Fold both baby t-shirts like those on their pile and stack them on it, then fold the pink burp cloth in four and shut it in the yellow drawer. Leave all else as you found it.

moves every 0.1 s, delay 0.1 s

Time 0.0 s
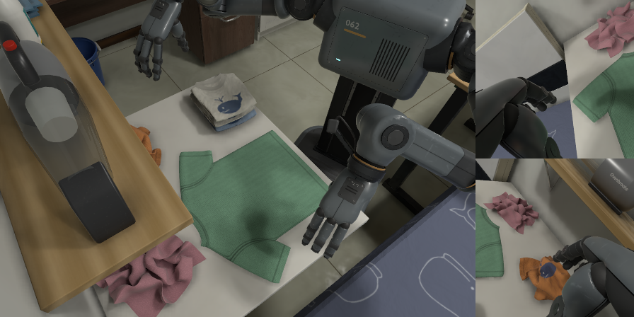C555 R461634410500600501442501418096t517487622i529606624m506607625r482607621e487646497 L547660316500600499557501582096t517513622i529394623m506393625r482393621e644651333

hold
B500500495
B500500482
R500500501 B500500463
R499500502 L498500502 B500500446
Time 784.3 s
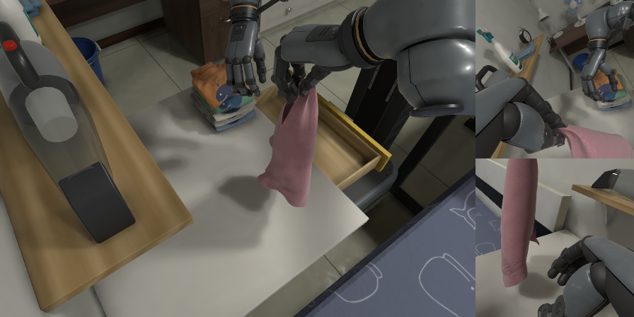C555 R514638392532591475454492412037t517520624i526574625m506574625r485574621e530628508 L526592343495599512582510444000t515460624i524448625m506450626r487453621e626579331

R505511494497512492500 L500498501
R505511494497511493500 L500499502
R503507496497507496500
hold
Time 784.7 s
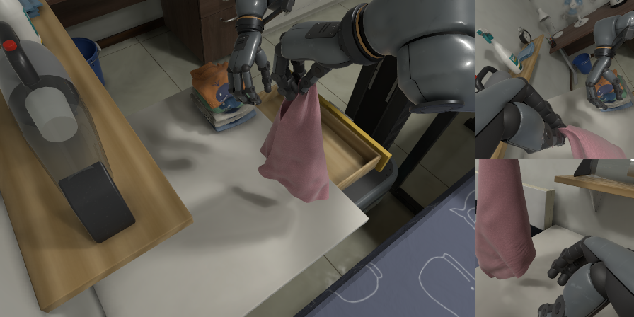C555 R516642390537586466440494420037t517520624i526574625m506574625r485574621e538633508 L526591343495599512582510444000t515460624i524448625m506450626r487453621e626579330

R500499500500500500500
hold
R500500500
hold
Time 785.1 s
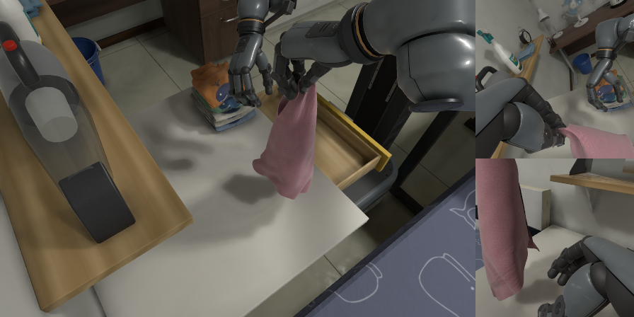C555 R516644389538585463437495423037t517520624i526574625m506574625r485574621e540634507 L526591343495599512582511444000t515460624i524448625m506450626r487453621e626579330

hold
hold
hold
hold
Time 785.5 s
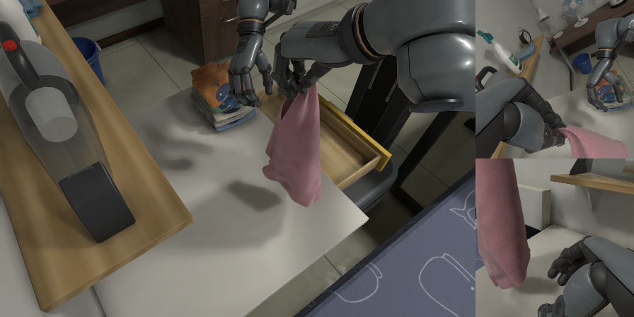C555 R516644389538585463437495423037t517520624i526574625m506574625r485574621e540634507 L526591343495599512582511444000t515460624i524448625m506450626r487453621e626579330

hold
hold
hold
hold
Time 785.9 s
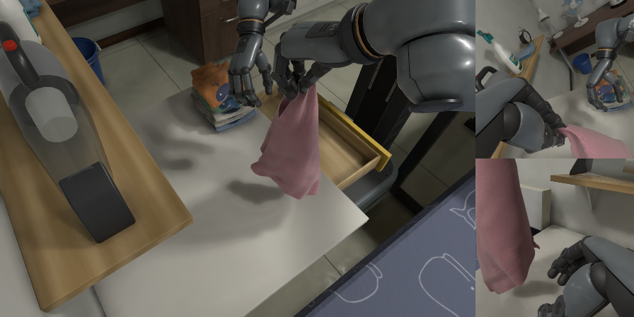C555 R516644389538585463437495423037t517520624i526574625m506574625r485574621e540634507 L526591343495599512582511444000t515460624i524448625m506450626r487453621e626579330

hold
hold
hold
hold
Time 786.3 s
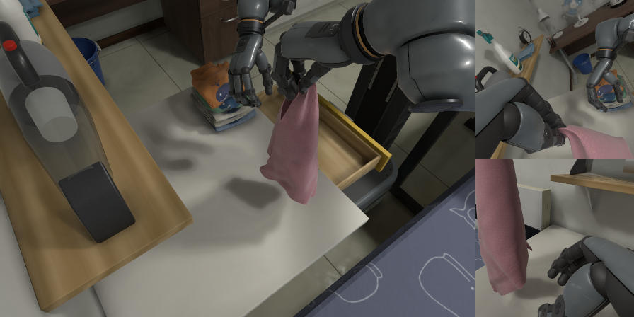C555 R516644389538585463437495423037t517520624i526574625m506574625r485574621e540634507 L526591343495599512582511444000t515460624i524448625m506450626r487453621e626579330

hold
hold
hold
hold
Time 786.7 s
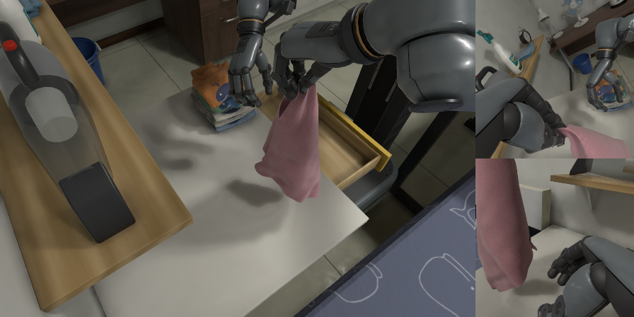C555 R516644389538585463437495423037t517520624i526574625m506574625r485574621e540634507 L526591343495599512582511444000t515460624i524448625m506450626r487453621e626579330

hold
hold
hold
hold
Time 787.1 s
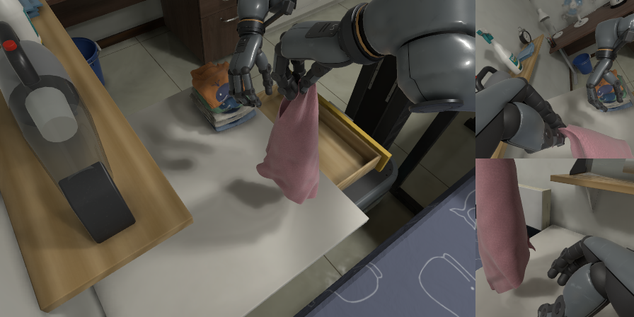C555 R516644389538585463437495423037t517520624i526574625m506574625r485574621e540634507 L526591343495599512582511444000t515460624i524448625m506450626r487453621e626579330

hold
hold
hold
hold
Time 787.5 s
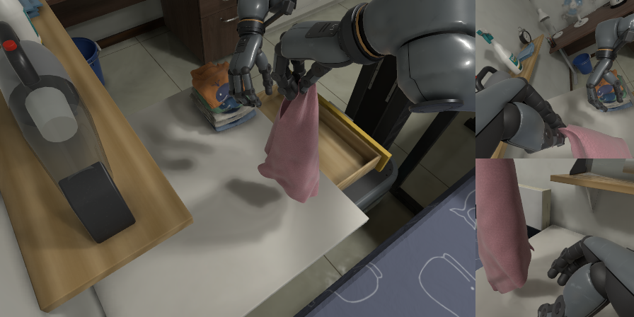C555 R516644389538585463437495423037t517520624i526574625m506574625r485574621e540634507 L526591343495599512582511444000t515460624i524448625m506450626r487453621e626579330

hold
hold
hold
hold
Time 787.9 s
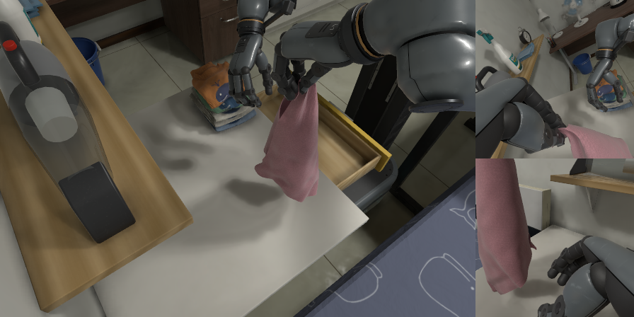C555 R516644389538585463437495423037t517520624i526574625m506574625r485574621e540634507 L526591343495599512582511444000t515460624i524448625m506450626r487453621e626579330

hold
hold
hold
hold
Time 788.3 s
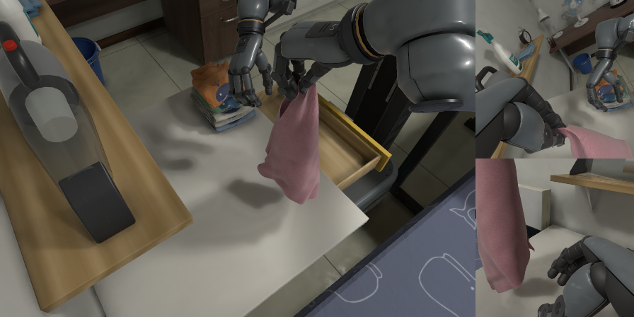C555 R516644389538585463437495423037t517520624i526574625m506574625r485574621e540634507 L526591343495599512582511444000t515460624i524448625m506450626r487453621e626579330

hold
hold
hold
hold
hold
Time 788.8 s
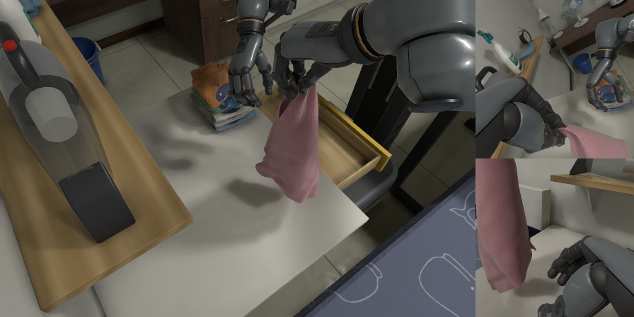C555 R516644389538585463437495423037t517520624i526574625m506574625r485574621e540634507 L526591343495599512582511444000t515460624i524448625m506450626r487453621e626579330

hold
hold
hold
hold
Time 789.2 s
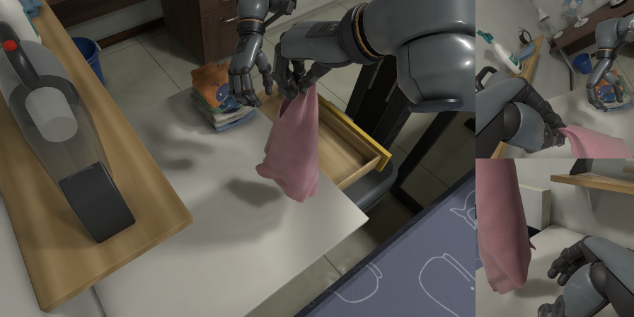C555 R516644389538585463437495423037t517520624i526574625m506574625r485574621e540634507 L526591343495599512582511444000t515460624i524448625m506450626r487453621e626579330

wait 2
R496500496498499499500
R491501492496497499500t500501500i500499500m500499500r500499500
R488502489495496499500
R486502486495495498500i500499500r500498500
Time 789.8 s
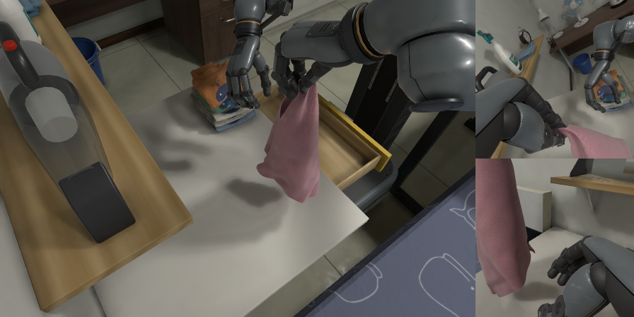C555 R515644388539584462438494422037t517520624i526574625m506574625r485574621e538634507 L526591343495599512582511444000t515460624i524448625m506450626r487453621e626579330

R486502483494495498500t500501500i500499500m500499500
R485503481493495498500i500499500r500498500
R486504479493494498500t500505499i500497499m500498499
R487503477493494497500t500502500i500497500m500497500r500498500
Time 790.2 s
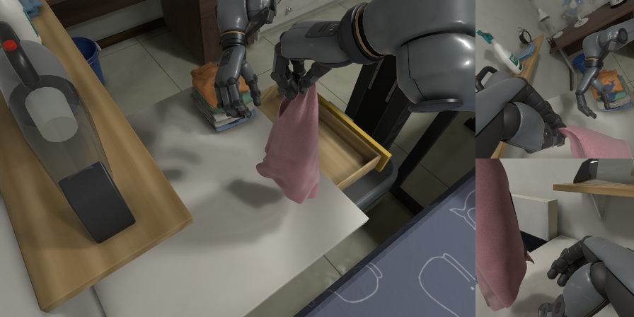C555 R508645380545579458444488418035t517521624i526572625m506572625r485572621e534632502 L526591343495599512582511444000t515460624i524448625m506450626r487453621e626579330

R489504477494495497500t500503500i500498500m500499500
R491505477494496498500t501507499i500496500m500498500r500498500
R494505476494496498500t500501500i500499500m500499500r500499500
R496505475495496498500t500504499i500496499m500497499r500499500
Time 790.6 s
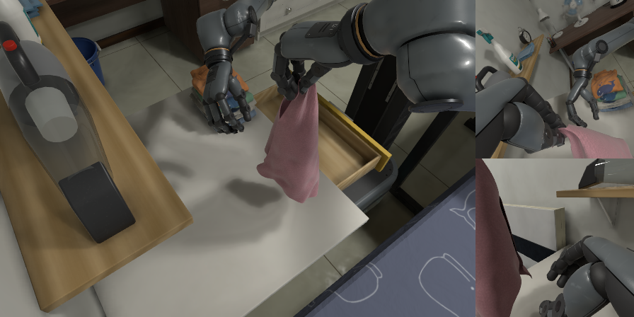C555 R504647370552572455451482415027t517526623i525569625m506570625r485570621e529629493 L526591343495599512582510444000t515460624i524448625m506450626r487453621e626579330

R498505475496496498500t499498501i500501500m500499500r500499500
R500505476496497498500i500500501m500499500
R502505477497498499500t500501500i500499500r500499500
R503504480498499499500t501500500i500499500m500499500
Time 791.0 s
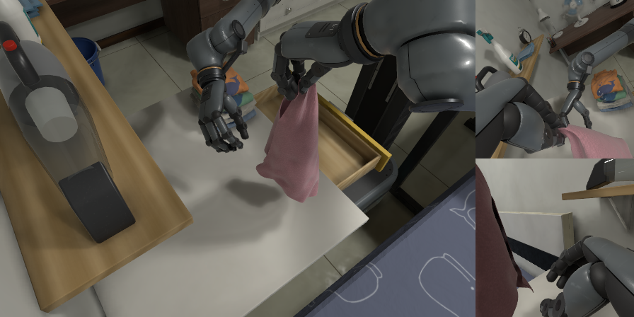C555 R503649359558567453455478413025t517526624i525568625m506568624r486568621e527627482 L526591343495599512582510444000t515460624i524448625m506450626r487453621e626579330

R504503484498499499500t501500500
R503503487t500499500
R502502493499500500500
hold
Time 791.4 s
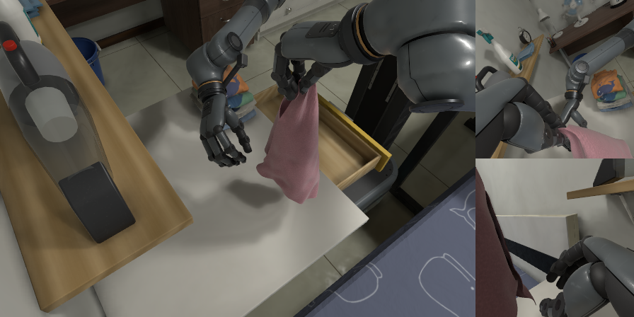C555 R504650352559565453457476413024t517527624i525567625m506567624r486568621e527625475 L526591343495599512582510444000t515460624i524448625m506450626r487453621e626579331

hold
R500499500
R501500500
R505501499500499500500
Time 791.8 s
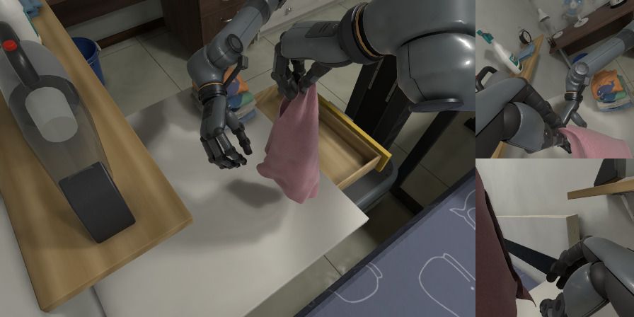C555 R505650351559565452457475413024t517526623i525567625m506567624r486568621e527625474 L526591343495599512582511444000t515460624i524448625m506450626r487453621e626579330

R509503498501498501500m500501500r500499500
R513504497501498501500t500501500m500499500
R515505495500498501500t499500500m500501500
R516507494500497501500t500504499i500497499m500499500
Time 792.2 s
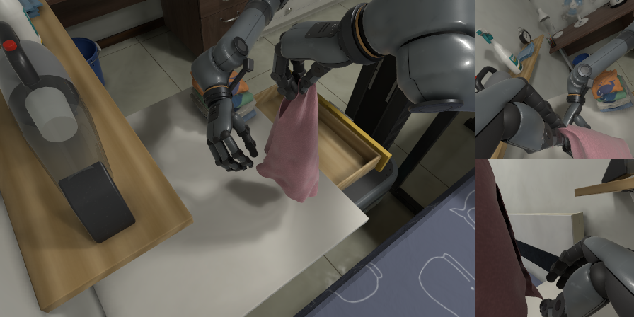C555 R509652350560566454459476412024t517527623i525567625m506567624r486567621e528626474 L526591343495599512582511444000t515460624i524448625m506450626r487453621e626579330

R514508492501497501500t500501500i500499500
R511507492501498501500
R509505493500499501500i500501500e499498496
R505504497t500499500i500501500e497498500
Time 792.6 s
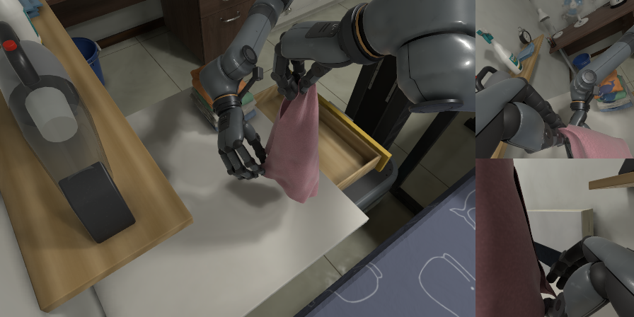C555 R515655347560567457463476410022t517528623i525566625m506567624r486567621e530626471 L526591343495599512582511444000t515460624i524448625m506450626r487453621e626579330

hold
hold
hold
R500499500
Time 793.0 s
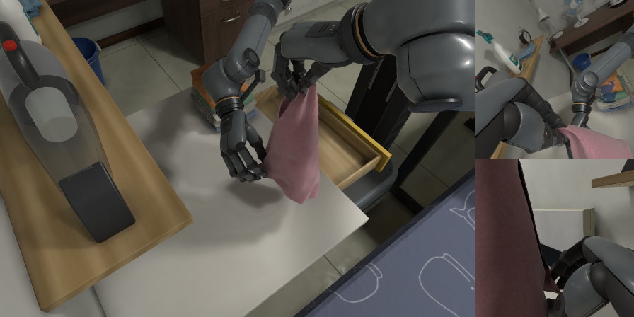C555 R515656346560567457463476410023t517527623i525566625m506567624r486567621e529625471 L526591343495599512582510444000t515460624i524448625m506450626r487453621e626579330

hold
hold
R500500499t500504500i500496500m500496500r500496500
R500499498r500495500
Rt500504500i500495500m500496500r500495500
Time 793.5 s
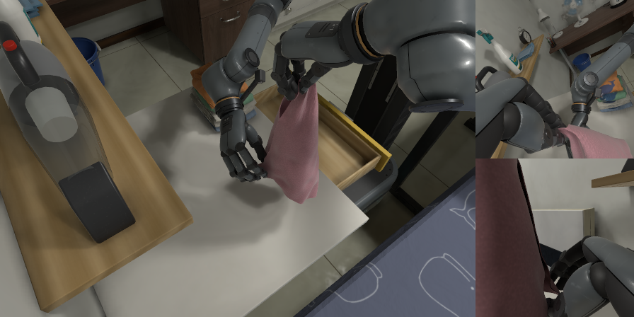C555 R515656346560567457463476410019t517529623i525564625m506565624r486565621e529625471 L526591343495599512582511444000t515460624i524448625m506450626r487453621e626579330

R500499499t500504500i500495500m500496500r500495500
Ri500495500m500496500r500495500
Rt500504500i500495500m500496500r500495500
Rt500504500i500495500m500495500r500495500
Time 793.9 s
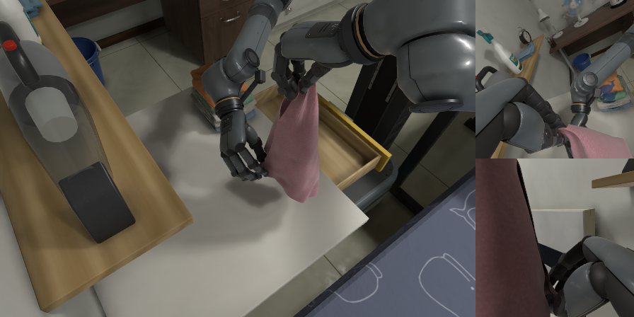C555 R515655346560567457463476410009t517533623i525558625m506560624r486558621e529625470 L526591343495599512582511444000t515460624i524448625m506450626r487453621e626579330

Rt500504500i500495500m500495500r500495500
Rt500504500i499494500m500495500r500495500
Rt500504500i499494499m500495500r500495500
Rt500504500i499494499m500495500r500495500
